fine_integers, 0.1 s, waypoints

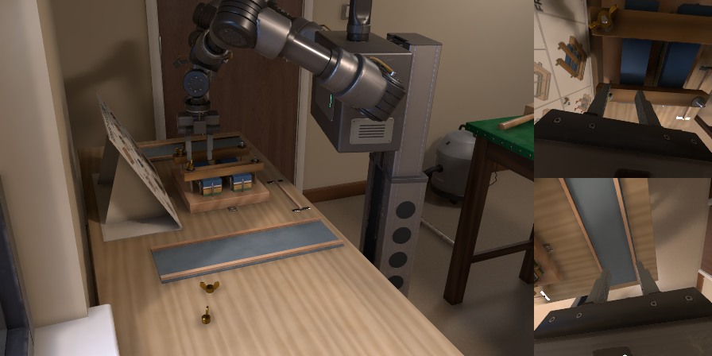R 478 -340 163, 0 1 -100, 21 -98 -1, 44. L 500 87 132, 1 0 -100, -100 -9 -1, 44. Base. Camera 495 1386 661, -13 -90 -42, -99 13 2
47845,-34019,16259,-31177,-3273,-21,4387,49966,8703,13179,-23175,21123,-49,4404,0,0,0

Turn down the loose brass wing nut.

47833,-33939,16293,-31184,-3276,-25,4387,48462,9252,13092,-22899,21489,-52,4370,-1,0,-3
